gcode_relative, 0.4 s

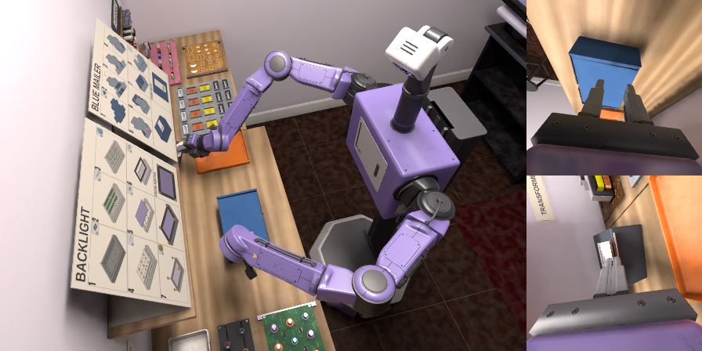R 730 -357 94, 74 -45 -51, -51 12 -85, 0. L 579 126 151, -1 -42 -91, 100 -1 0, 35. Base. Camera 556 615 1184, -8 -57 -82, -97 23 -6

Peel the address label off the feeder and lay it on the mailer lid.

T1 G91 G1 X-17.0 Y4.2 Z34.3 A0.5 B2.8 C0.0 S0.0
